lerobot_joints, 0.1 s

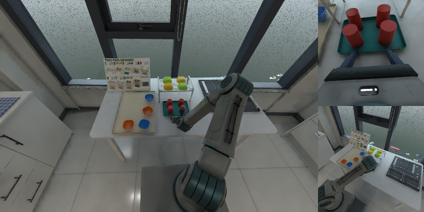R joints 35 63 30 130 3 -58 146, 568 -34 20, 78 -2 -62, -2 -100 0, 90. Torso joints 532. Base. Camera 1 145 791, 66 -4 -75, -6 -100 0
{"j1.pos": 34.9, "j2.pos": 63.4, "j3.pos": 30.1, "j4.pos": 130.3, "j5.pos": 3.2, "j6.pos": -58.1, "j7.pos": 146.1, "grip.pos": 82, "t1.pos": 531.6, "forward.pos": 0.0, "left.pos": 0.0, "turn_left.pos": 0.0}

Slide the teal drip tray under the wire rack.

{"j1.pos": 33.7, "j2.pos": 63.5, "j3.pos": 30.1, "j4.pos": 126.3, "j5.pos": 4.3, "j6.pos": -54.7, "j7.pos": 146.0, "grip.pos": 82, "t1.pos": 532.6, "forward.pos": 0.0, "left.pos": 0.0, "turn_left.pos": 0.0}
